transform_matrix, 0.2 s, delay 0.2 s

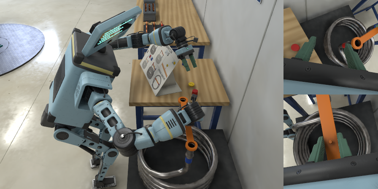R 496 -442 169, 17 57 -81, 97 -25 2, 29. L 630 -158 276, 24 -60 -76, -81 -56 17, 66. Base. Camera 90 -1197 1027, 17 75 -64, 97 -24 -2
right matrix: 0.189 0.967 0.168 0.496 0.785 -0.252 0.567 -0.442 0.590 0.024 -0.807 0.169; gripper: 0.029
left matrix: 0.527 -0.814 0.245 0.630 -0.580 -0.555 -0.596 -0.158 0.621 0.172 -0.765 0.276; gripper: 0.066
base: 0.000 0.000 0.000

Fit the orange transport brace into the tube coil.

right matrix: 0.189 0.967 0.168 0.496 0.784 -0.252 0.567 -0.444 0.591 0.025 -0.807 0.162; gripper: 0.001
left matrix: 0.527 -0.814 0.245 0.629 -0.580 -0.555 -0.596 -0.158 0.621 0.172 -0.765 0.276
